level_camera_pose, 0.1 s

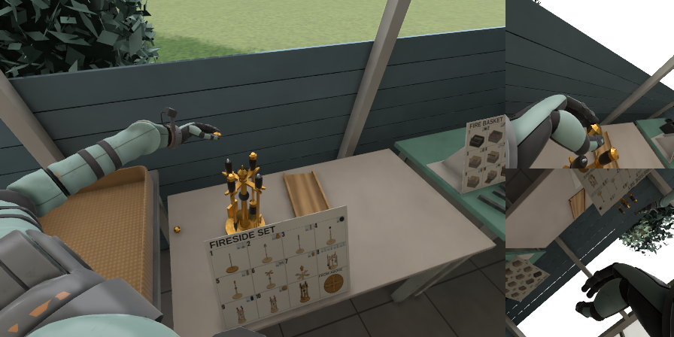R 618 393 80, 73 2 68, -68 5 73, 16, tips 13 25 105, 20 54 105, 6 53 105. L -111 417 577, 95 31 6, 15 -28 -95, 17, tips 12 -23 104, 20 -52 105, 6 -54 105. Base. Head 32 44. Camera 830, 0 69 72, 100 0 0
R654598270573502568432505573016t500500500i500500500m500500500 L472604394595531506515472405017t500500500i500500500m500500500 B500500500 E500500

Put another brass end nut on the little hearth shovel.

L476609392597523501506481402002t501489497i499506498m500505498 E499500
